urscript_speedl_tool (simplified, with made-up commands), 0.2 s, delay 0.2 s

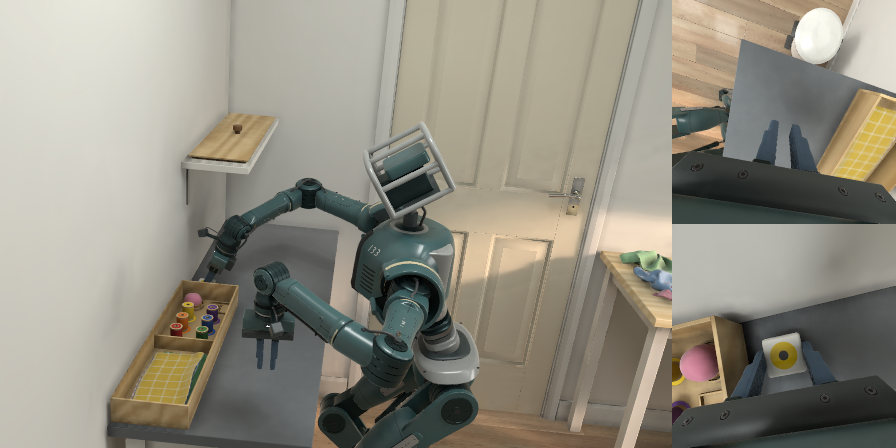R -315 941 1834, -42 91 2, 5 0 100, 49. L -83 838 1268, 0 100 -1, -100 0 -3, 17. Base. Camera 1752, 3 36 93, 100 -9 0

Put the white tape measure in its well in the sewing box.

right: speedl(in_tool([0.037, -0.004, -0.089, 0.00, 0.00, 0.00]), a=5)
right: rq_move(165)
left: speedl(in_tool([0.000, 0.000, 0.000, 0.00, 0.00, 0.00]), a=5)
left: rq_move(216)
set_base([0.000, 0.000, 0.00])
